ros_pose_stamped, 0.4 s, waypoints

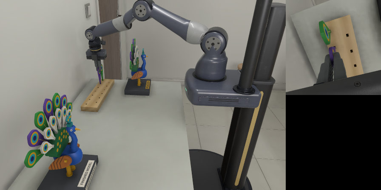R 681 -217 891, -2 -14 -99, -100 4 2, 5. Base. Camera 297 1065 1392, 8 -88 -46, -100 -9 0
pose: {position: {x: 0.6811, y: -0.2174, z: 0.8910}, orientation: {x: 0.692, y: -0.718, z: 0.041, w: 0.056}}
gripper: {position: 0.0054}
base: {forward: 0.0000, left: 0.0000, turn_left: 0.000}

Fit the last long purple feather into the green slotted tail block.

pose: {position: {x: 0.6729, y: -0.2240, z: 0.9377}, orientation: {x: 0.693, y: -0.719, z: 0.028, w: 0.045}}
gripper: {position: 0.0063}
base: {forward: 0.0000, left: -0.0001, turn_left: 0.000}
